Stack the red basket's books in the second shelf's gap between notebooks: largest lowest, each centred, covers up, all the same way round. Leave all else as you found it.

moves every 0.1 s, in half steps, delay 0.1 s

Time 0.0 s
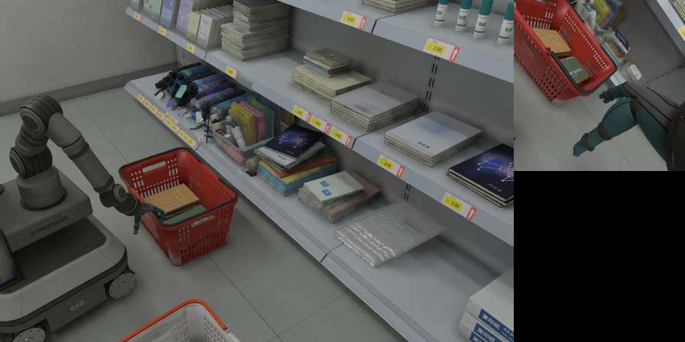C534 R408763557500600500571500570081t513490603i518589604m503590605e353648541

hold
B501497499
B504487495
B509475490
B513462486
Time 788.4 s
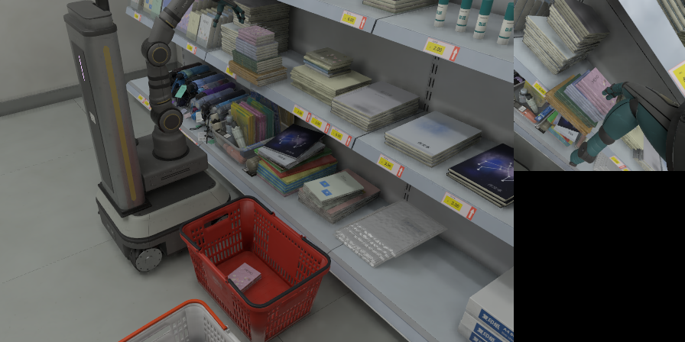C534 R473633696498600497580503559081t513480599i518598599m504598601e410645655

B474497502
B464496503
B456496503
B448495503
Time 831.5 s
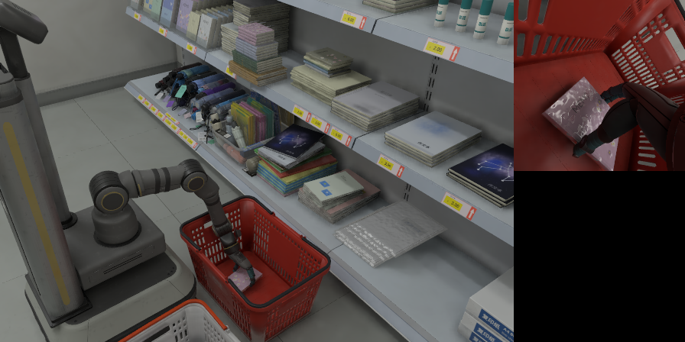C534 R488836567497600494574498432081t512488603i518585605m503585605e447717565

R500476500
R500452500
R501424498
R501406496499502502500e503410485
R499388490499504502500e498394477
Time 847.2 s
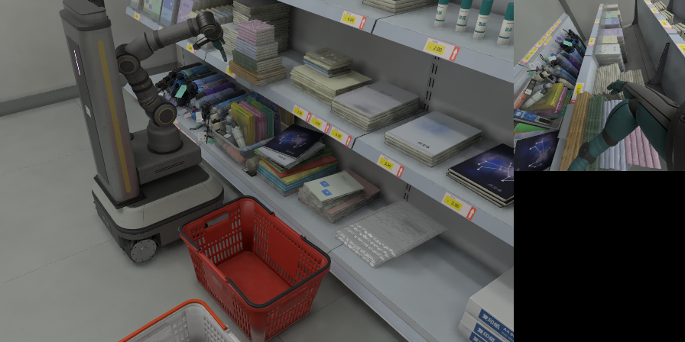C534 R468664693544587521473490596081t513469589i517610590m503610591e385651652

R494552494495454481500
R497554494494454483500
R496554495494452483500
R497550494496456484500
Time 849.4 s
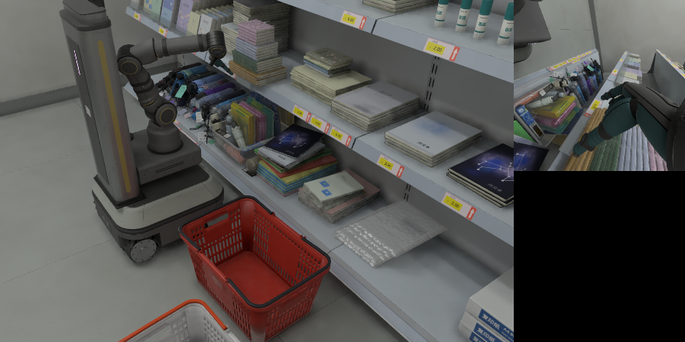C534 R468676692546582535439500580061t513489603i513589604m505537563e388651650

R540542526
R545548531
R546550532
R546548532
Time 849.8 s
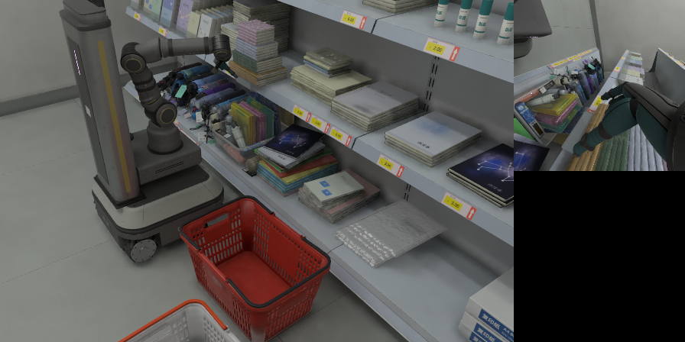C534 R473682696545582535439499579061t513489603i513589604m505537563e393649653

R539538528
R533526522
R525514517
R520506514
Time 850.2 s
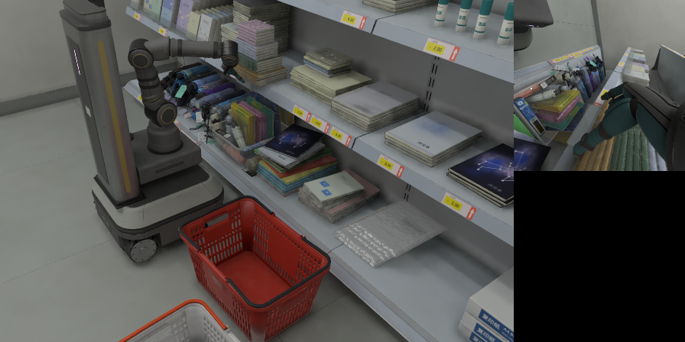C534 R479688700545582535439499580061t513489603i513589604m505537563e399647657

R516502512
R516500512
R516500512
R519500511
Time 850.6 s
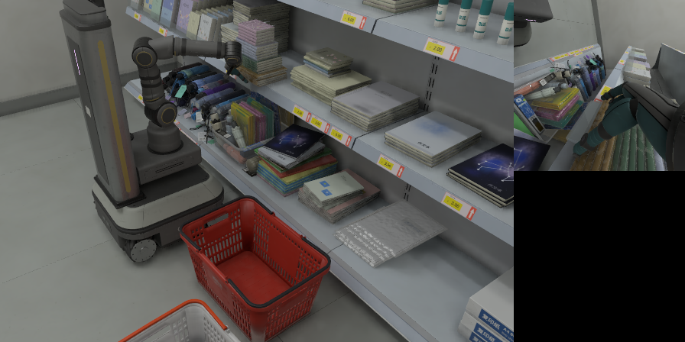C534 R482689702545582535439500580061t513489603i513589604m505537563e401647659

R523500516
R527500518
R531500523t497501500
R534500525t494501500
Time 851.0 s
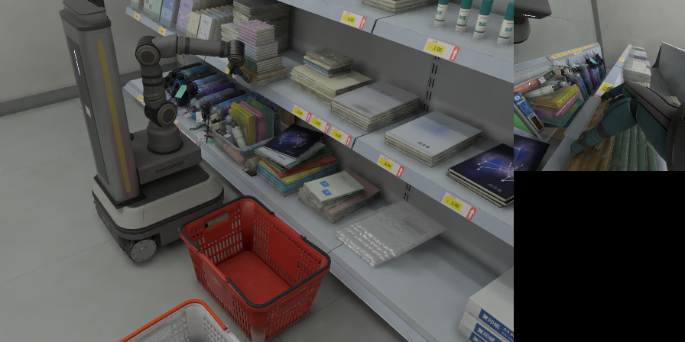C534 R485689704545582535440499580062t518489603i515590604m505537563e405646662

R534500525t493501500i498499500
R536500526t492501500i497499500
R534500525t492501500
R534500525t492501500i497499500
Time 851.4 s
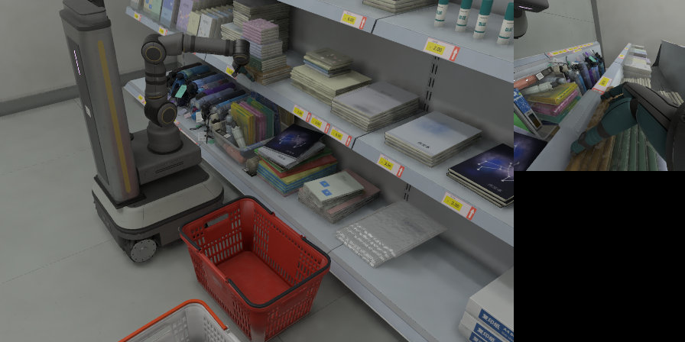C534 R490689708545582535439499580061t516489603i514590604m505537563e409646667

R534500525t492501499
R534498525
R534498525t492501499
R534498525i497498500
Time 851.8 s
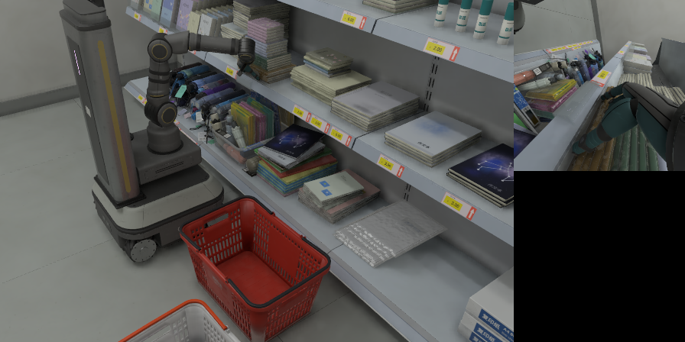C534 R495689711545582535439499580061t514490603i513590604m505537563e414647672

R534498525
R534498525
R535498523t493501500
R535496523t493501500
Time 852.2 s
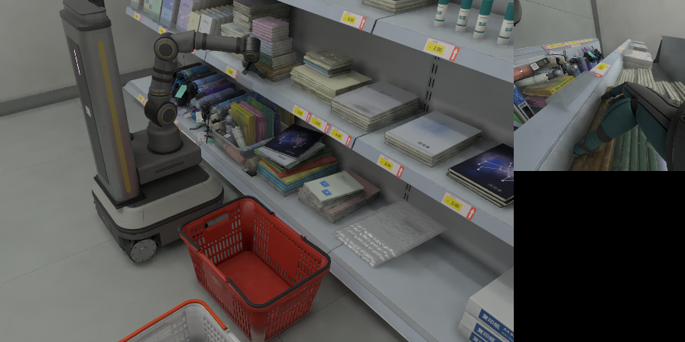C534 R499689715545582535439499580061t512490603i513589603m505537563e419648676

R534496525
R534498525t494501499
R534498525i498498500
R534498525
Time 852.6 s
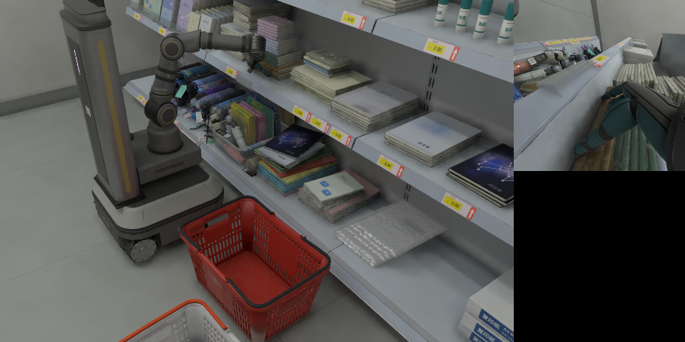C534 R505689718545582535439499579060t512490603i513589603m505537563e424650680

R534498525t493501499
R532498524i498497500
R530498520i498496501
R527496518i499494501
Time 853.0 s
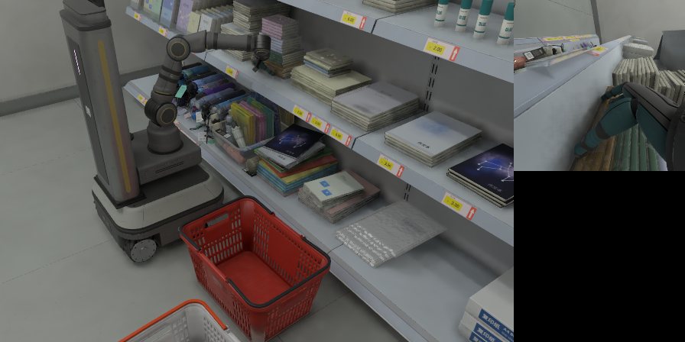C534 R509689721545582535439499579060t511490603i513588603m505537563e429652683

R521496515i499493502
R518496513i499492502
Ri498493502
Rt495501499i498493501
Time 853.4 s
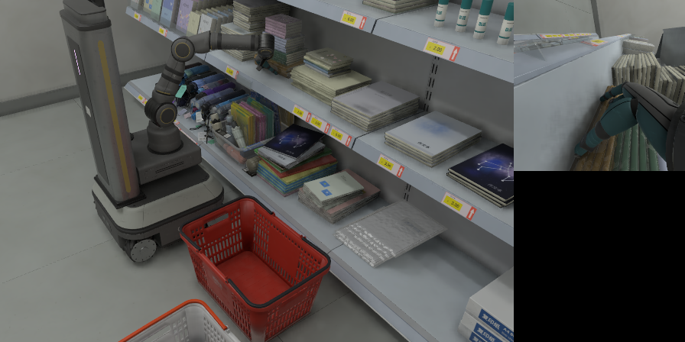C534 R512689724545582535439499579058t511489603i513584605m505537563e431653685

Rt497501499i498493501
Rt498501499i498493501
R503498502498502499500t499502500i498493501
Rt498502500i498493501
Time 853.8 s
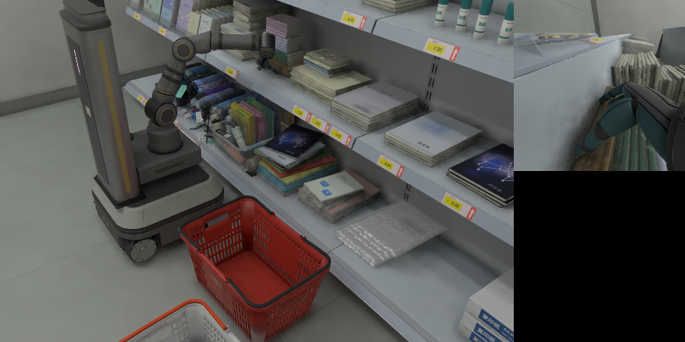C534 R512689724545582535439500579057t511489602i514581606m505537563e431654685

Rt501502501i498493501
Rt499503500i498493501
Rt500503500
Rt498503500
R495498492t500502501i497493501
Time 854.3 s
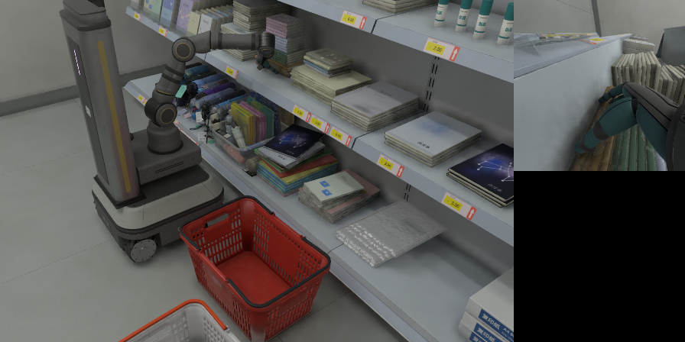C534 R512689724545582535439500579054t512492602i514581606m505537563e431653685

R479492481t500502501
R454486464t498501501
R432476451t498498501i499500500
R414470438t498497500i501511498
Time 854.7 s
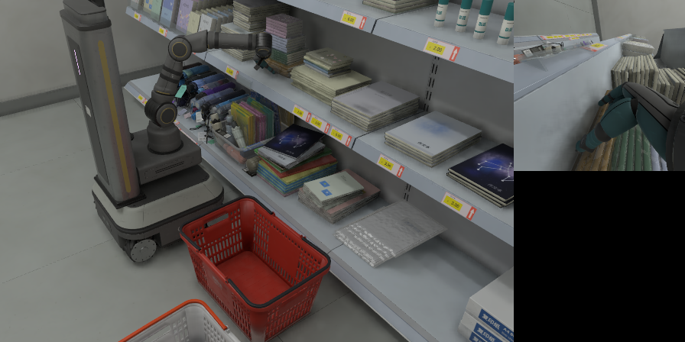C534 R507687720546582534440500580051t510492603i511575607m505536563e425650681

R398466429t503497500i502513498
R389462421i502511498
R384460418t502499500
R382460417
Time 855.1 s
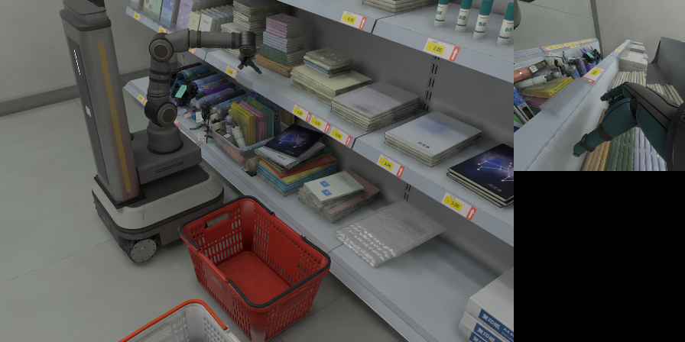C534 R490681708546582534440500580060t513489603i513588604m505536563e409646667

R384460418
R394464424
R409468435
R433478452
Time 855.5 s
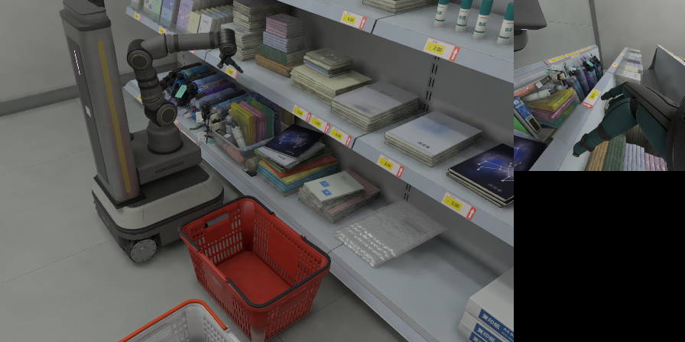C534 R473675696546582535440500580061t513489603i513589604m505536563e393649653

R462486471
hold
hold
hold
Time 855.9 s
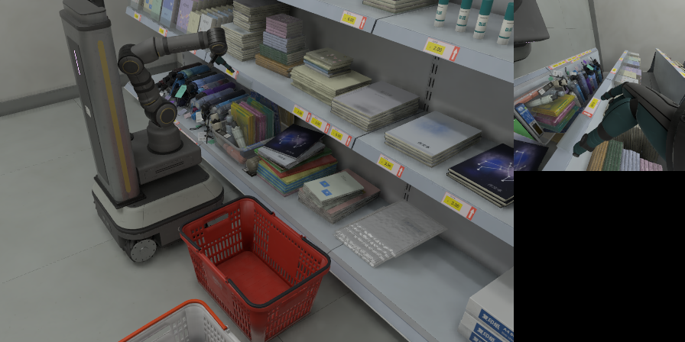C534 R468674692546582534440500580061t513489603i513589604m505536563e389651650

hold
hold
B495498500
B486496500
B476492500
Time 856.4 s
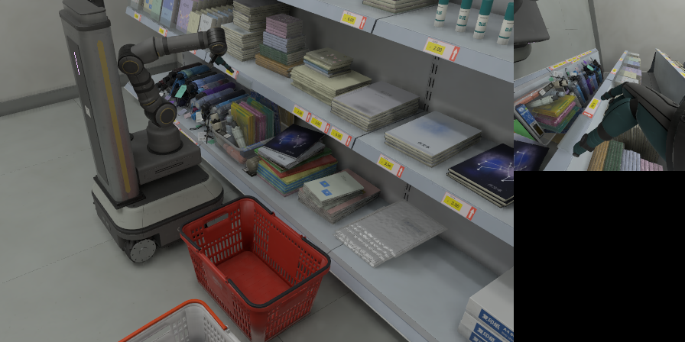C534 R467674690546582534440500580061t513489603i513589604m505536563e387651648

B466489500
B457486500
B450484501
B444482501
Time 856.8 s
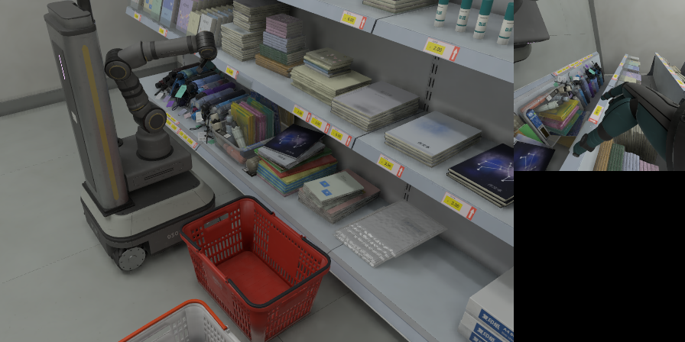C534 R456674676546582534440500580061t513489603i513589604m505536563e377651634

R500500500 B439481500
B435480500
B433479501
B433479501
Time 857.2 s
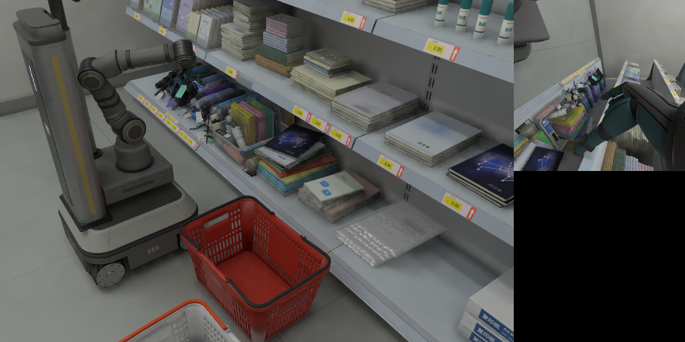C534 R437674650546582534440500580061t513489603i513589604m505536563e360651611

B435479500
B438480500
B443482500
B448484501
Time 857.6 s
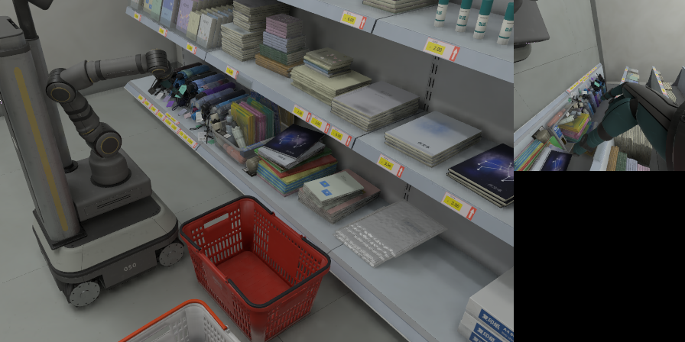C534 R423674631546582534440500580061t513489603i513589604m505536563e344651589

B455486501
B464488500
B474491500
B483495500
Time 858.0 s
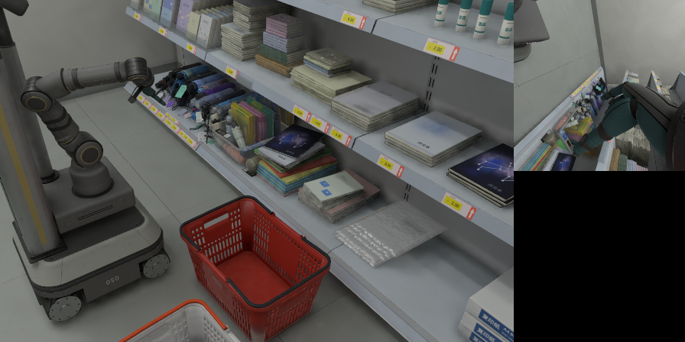C534 R412674617546582535440500580061t513489603i513589604m505536563e334651576

B492497500
B491493500
B482484500
B471474500
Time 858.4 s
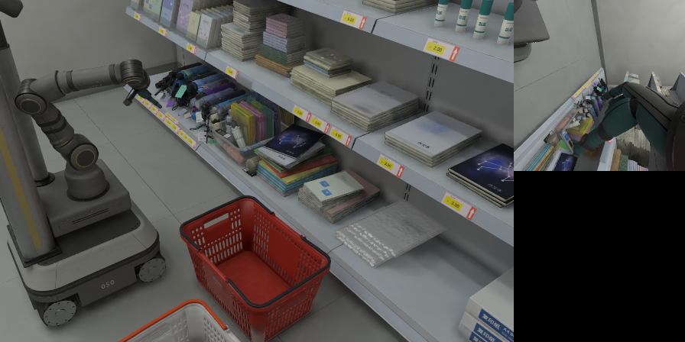C534 R411674612545582534440500580061t513489603i513589604m505536563e332651570

B465469500
B466470500
B473477500
B486488500
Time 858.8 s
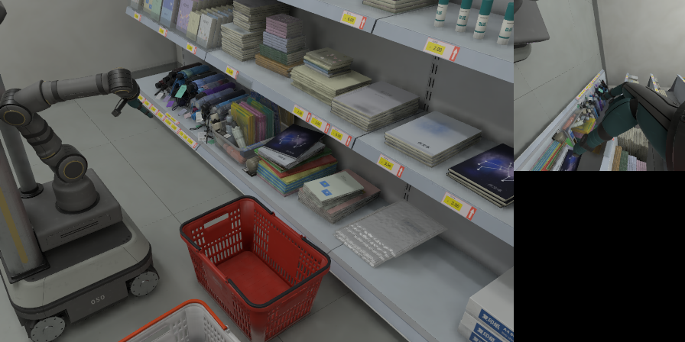C534 R406674593546582535440500580061t513489603i513589604m505536563e328651552

hold
hold
hold
hold
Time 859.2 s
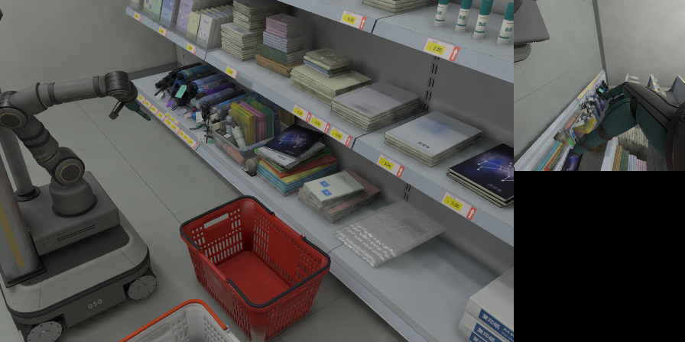C534 R406674593545582534440500580061t513489603i513589604m505536563e327651551

hold
R521528501500512507500
R539556500502526515500
R561586499503540523500
R571602498505548526500
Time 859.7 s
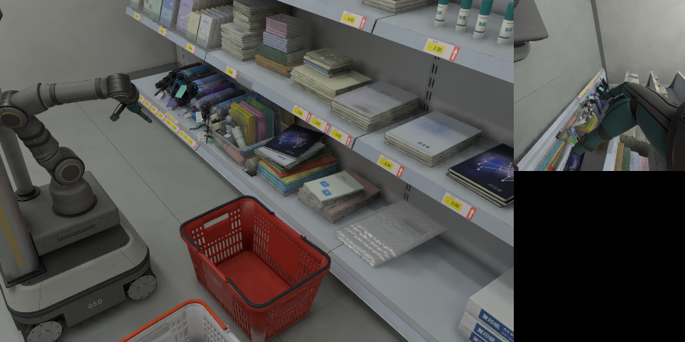C534 R411680593544585531448496585061t513489603i513589604m505536563e329650553

R584620496505556531500
R593632497506562534500
R598642495505566535500
R601646495504568537500
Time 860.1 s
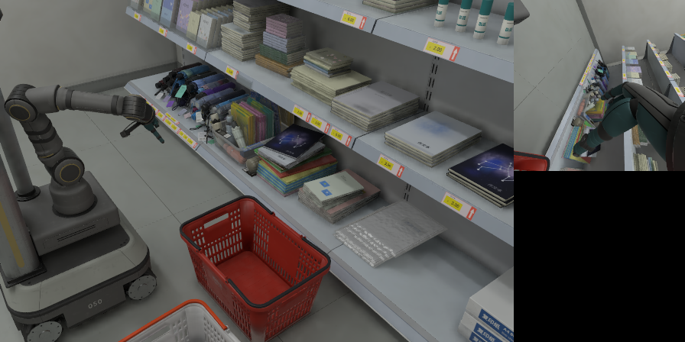C534 R423697593537590522474487596061t513489603i513589604m505536563e339647560

R602648493504568537500
R604648494504570537500
R605648492504570537500
R605648492504570537500
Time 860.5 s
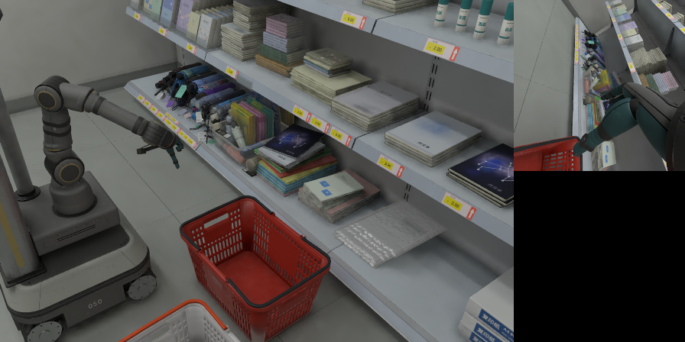C534 R440723592522597512518484597061t513489603i513589604m505536563e359648575

R605650492505570535500
R604648494506568536500
R596640494506564534500
R589630495505560531500
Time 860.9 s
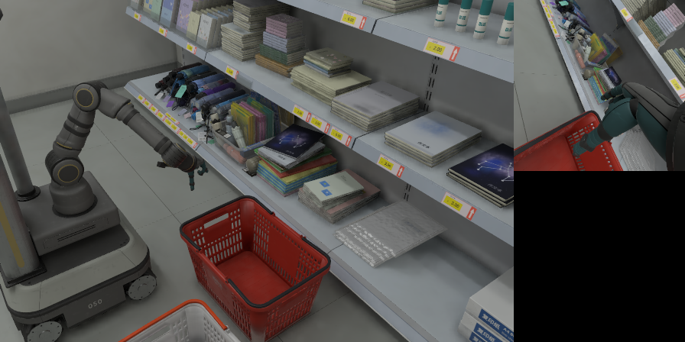C534 R456747590505599509555490583061t513489603i513589604m505536563e381660586

R581616497504554528500
R568600499505546524500
R548568501504532516500
R527538502
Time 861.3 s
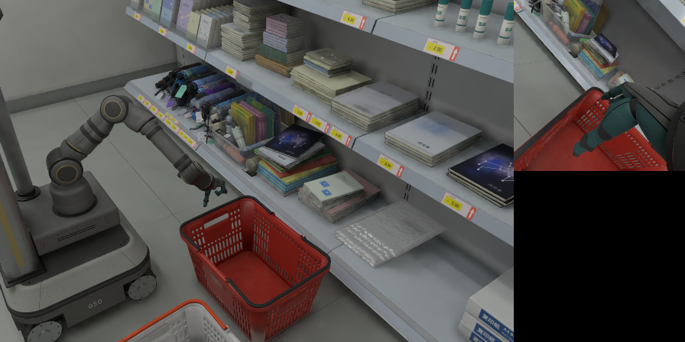C534 R466763590493599511575498566061t513489603i513589604m505536563e393673589

hold
hold
hold
hold
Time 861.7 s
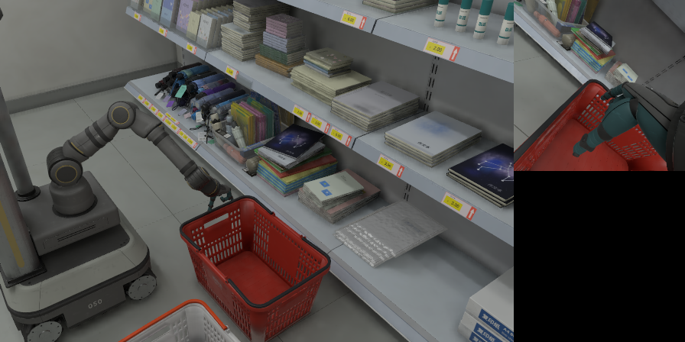C534 R468765590492599512577498563061t513489603i513589604m505536563e394674589

hold
hold
R500498500
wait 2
R496520502
R493542508
R491568511
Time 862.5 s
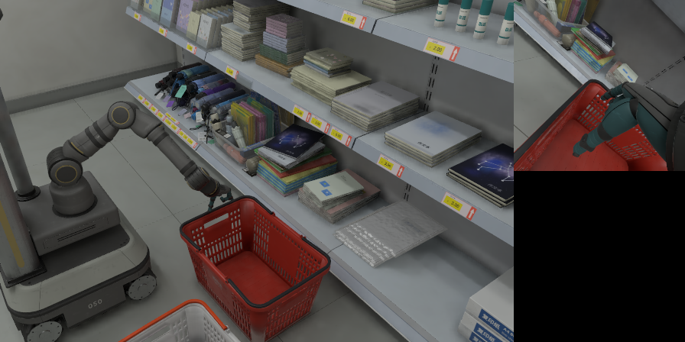C534 R467767590492599512577498563061t513489603i513589604m505536563e395675589

R491578511e523540509
R490582513
R489576514
R485560517
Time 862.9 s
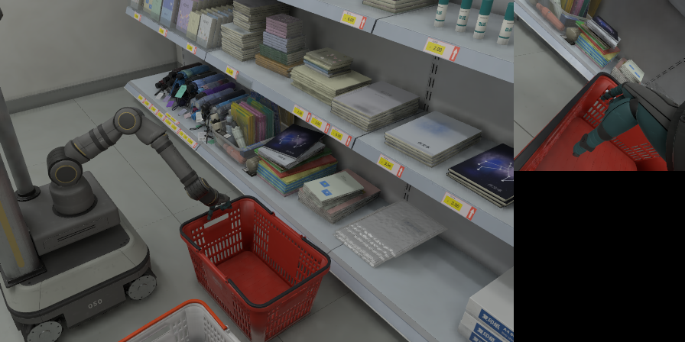C534 R465781593492599512577498563061t513489603i513589604m505536563e398681590

R483540520
R481522524
R478512529
R471506536
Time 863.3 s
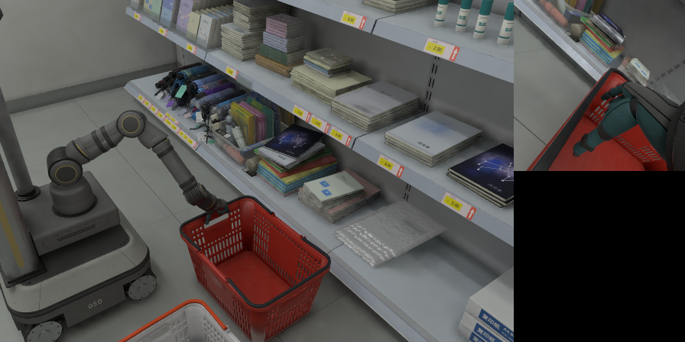C534 R463785596492599512577498563061t513489603i513589604m505536563e398683592

R460504548
R449502563502500501500
R439500575503500502500
R432500583505502503500t502500500
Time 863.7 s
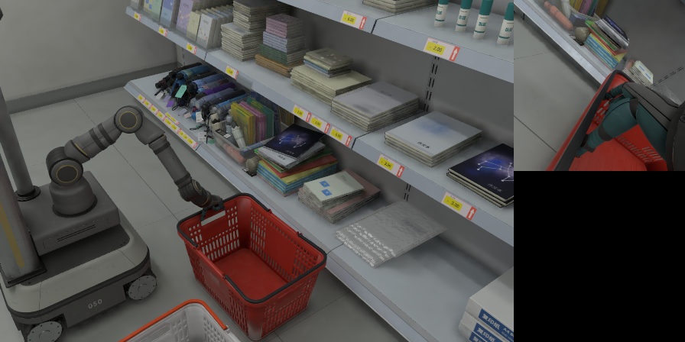C534 R456786604492599513578498563061t511489603i512589604m505536563e395679595

R430500586
R428500585502502504500t503500500
R428500585504500505500i501500500
R429500584
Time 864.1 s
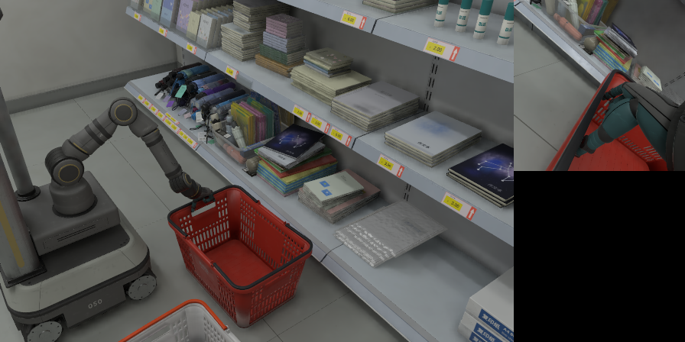C534 R443786619491598515578498562061t512489603i513589604m505536563e389675600

R429500584504500505500t503500500i501500500
R431500585
R431500585505502503500t503500500
R430500586
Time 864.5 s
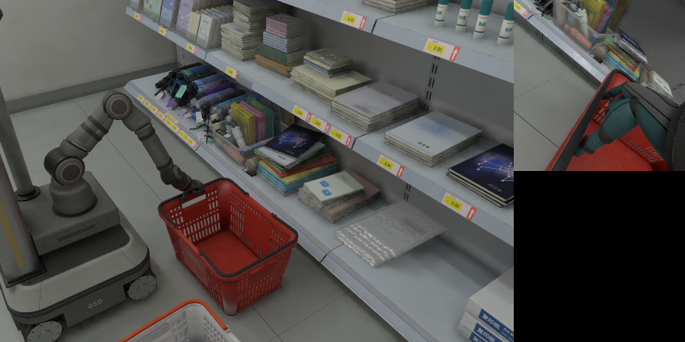C534 R433785632489598517579498562061t513489603i513589604m505536563e383672605

R429500584505502503500
R428500585i501499500
R429500584502502504500t503501500
R429500584502502504500
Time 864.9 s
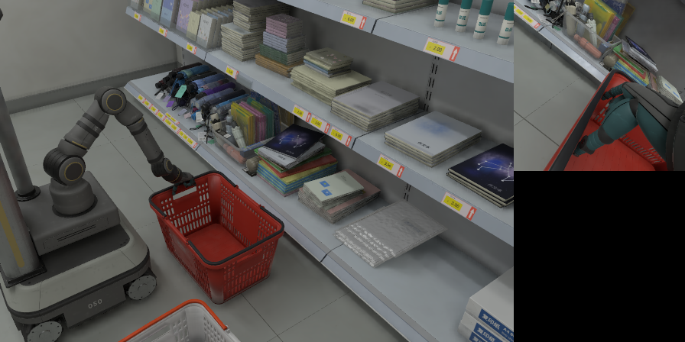C534 R423786644488597519579498561060t513489603i513589604m505536563e376671611

R431500585505502503500i501498501
R431500585i501497501
R431500585505500503500i501495501
R429500584t503502500i500495501
